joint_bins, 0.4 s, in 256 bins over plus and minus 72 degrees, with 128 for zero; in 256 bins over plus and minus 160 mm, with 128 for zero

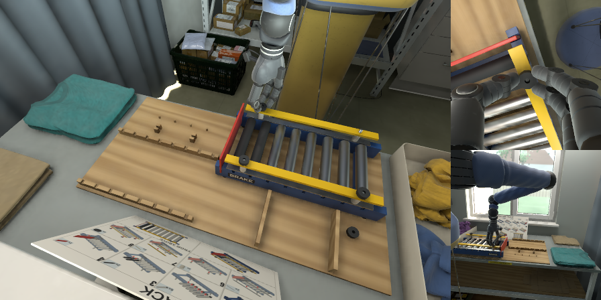R joints 96 48 -119 131 -69 -12 18, 531 -245 137, 0 0 -100, -88 48 0, 18, tips 0 -21 176, 15 18 177, -15 21 178. Torso joints 827. Base. Camera 1105 -225 653, -57 -14 -81, -24 97 0

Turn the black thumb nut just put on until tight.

126 129 130 128 127 128 201 5 128 126 129 128 129 128 128 129 128 128 128 128 128
